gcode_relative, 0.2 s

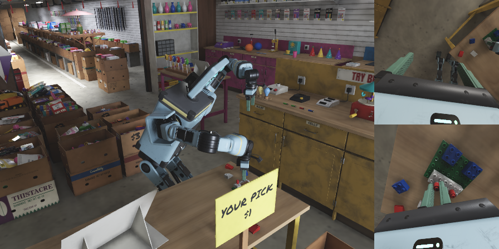R 497 -114 50, 0 0 -100, 24 -97 0, 14. L 434 248 362, 1 0 -100, 0 -100 0, 110. Base. Camera 842 -1535 984, -41 83 -38, 90 43 -4

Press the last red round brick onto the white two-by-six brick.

T1 G91 G1 X0.3 Y0.1 Z3.5 A0.1 B0.0 C0.4 S0.4
